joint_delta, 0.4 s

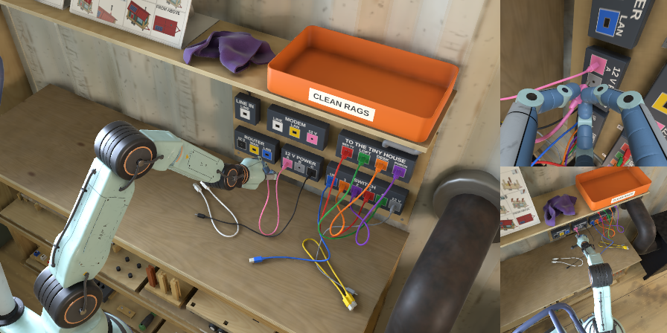R joints 16 24 110 -22 -17 37, 636 -160 182, 81 -13 -57, 49 -39 78, 4, tips 0 -13 145, 4 2 141, -10 8 145. Torso joints 283. Base. Camera -348 -690 1298, 61 37 -70, 51 -86 0

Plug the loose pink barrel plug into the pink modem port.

R494491457916438068496t500508496i498499499m508491494
